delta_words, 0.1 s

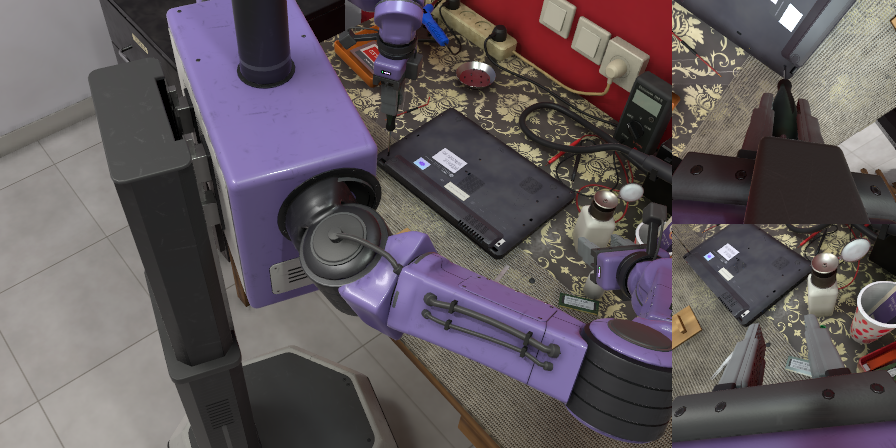R 405 919 696, -9 58 81, 99 0 11, 42. L 99 934 1047, 0 100 0, -39 0 -92, 23. Base. Camera 1096, 0 78 63, 100 1 0

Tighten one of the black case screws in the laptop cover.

R right 0 L down 1 cw 2 close 23 B500500500
